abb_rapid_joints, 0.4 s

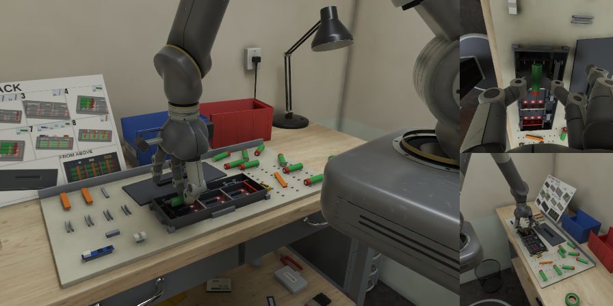R joints -32 30 -9 124 -2 27 20, 481 173 70, 8 -1 -100, 99 -13 8, 10, tips 0 -18 176, 30 95 176, 0 16 178, -30 96 176. Torso joints 835. Base. Camera -79 515 436, 71 -59 -39, -64 -77 1
MoveAbsJ [-31.8,29.7,-9.0,123.7,-2.0,27.1,20.1], vmax, fine, tool0;
g_MoveTo 10.3;
Set_thumb [0.0,-17.8,175.5];
Set_index [30.3,94.8,176.4];
Set_middle [0.0,15.8,177.8];
Set_ring [-30.3,95.6,175.8];
Set_torso [834.6];
Set_base [0.0,0.0,0.0];

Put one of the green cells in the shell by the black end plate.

MoveAbsJ [-30.4,30.0,-7.8,123.8,-1.2,26.4,18.9], vmax, fine, tool0;
g_MoveTo 0.0;
Set_thumb [0.0,-11.4,173.3];
Set_index [30.3,94.9,176.3];
Set_middle [0.0,6.8,174.1];
Set_ring [-30.3,96.2,175.5];
Set_base [0.2,0.0,0.0];
